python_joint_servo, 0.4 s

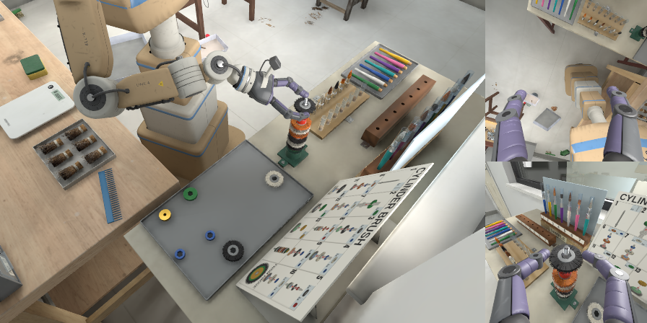R joints 24 41 -31 109 -18 -40 146, 561 -246 224, 88 26 -40, 28 -96 0, 51, tips 0 -35 146, 0 34 146. L joints 148 -1 -146 66 -79 73 -138, 421 213 479, 0 0 -100, 0 -100 0, 126, tips 0 75 146, 0 -74 147. Torso joints 575. Base. Camera 622 -822 804, -20 51 -83, 93 37 1
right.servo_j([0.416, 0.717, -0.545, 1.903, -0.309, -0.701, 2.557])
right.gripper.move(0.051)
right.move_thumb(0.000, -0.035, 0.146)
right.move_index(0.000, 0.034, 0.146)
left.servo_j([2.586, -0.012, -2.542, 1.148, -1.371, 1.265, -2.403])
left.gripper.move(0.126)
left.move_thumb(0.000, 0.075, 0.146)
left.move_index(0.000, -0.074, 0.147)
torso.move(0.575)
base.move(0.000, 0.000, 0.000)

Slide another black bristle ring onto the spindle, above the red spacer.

right.servo_j([0.364, 0.692, -0.598, 1.823, -0.168, -0.619, 2.446])
right.gripper.move(0.037)
right.move_thumb(0.000, -0.027, 0.145)
right.move_index(0.000, 0.024, 0.144)
left.servo_j([2.586, -0.012, -2.543, 1.147, -1.371, 1.267, -2.404])
